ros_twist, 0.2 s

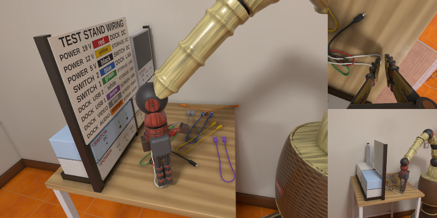R 615 114 49, 0 0 -100, -37 93 0, 14. Base. Camera 515 573 549, 14 -87 -48, -99 -10 -10

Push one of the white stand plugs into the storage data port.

twist: {linear: {x: 0.001, y: 0.000, z: -0.014}, angular: {x: 0.00, y: 0.00, z: 0.00}}
gripper: {position: 0.014}
cmd_vel: {linear: {x: 0.000, y: 0.000}, angular: {z: 0.00}}
